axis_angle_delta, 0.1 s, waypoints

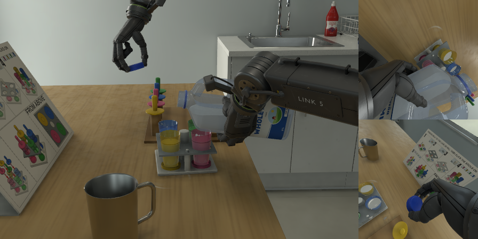R 586 -381 211, -23 19 -95, 95 27 -17, 34, tips 12 16 104, 20 63 105, 5 62 105, -9 36 47, -18 35 43. L 429 -159 133, 1 -99 -14, 1 -14 99, 62, tips 3 -4 105, 19 -77 105, 4 -80 105, -10 -84 102, -23 -86 87. Base. Camera 685 610 407, -20 -92 -33, -98 21 -1

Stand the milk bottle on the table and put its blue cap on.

right position: 0.0 0.0 0.0; gripper: 1.9; thumb: 0.1 1.9 -0.5; index: -0.1 -1.1 -0.2; middle: 0.0 -0.9 -0.3
left position: 0.2 1.1 1.5; rotation: -0.16 -0.98 0.08 10.3; gripper: 4.6; thumb: 1.0 -3.3 -0.3; index: -0.2 2.7 -0.3; middle: -0.1 1.7 -0.1; ring: -0.1 0.6 0.1; little: 0.0 0.2 0.1
base: 0.0 0.0 0.0
